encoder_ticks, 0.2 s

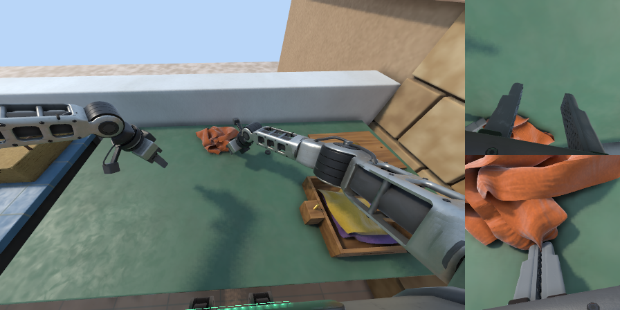R joints 61 8 -81 43 68 -40 -3, 631 -36 15, 43 33 -84, 61 -79 0, 2. L joints 99 55 -117 108 82 -54 -158, 466 224 148, 23 -15 -96, 54 84 0, 44. Torso joints 476. Base. Head -4 48. Camera 118 -5 548, 67 -4 -74, -6 -100 0
2739,2144,1132,2533,2822,1597,2016,2,3174,2670,713,3273,2986,1428,254,44,476,0,0,2048,2007,2595

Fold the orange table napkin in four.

2738,2143,1132,2530,2823,1599,2013,3,3174,2670,713,3273,2987,1428,254,44,476,0,0,2048,2009,2595
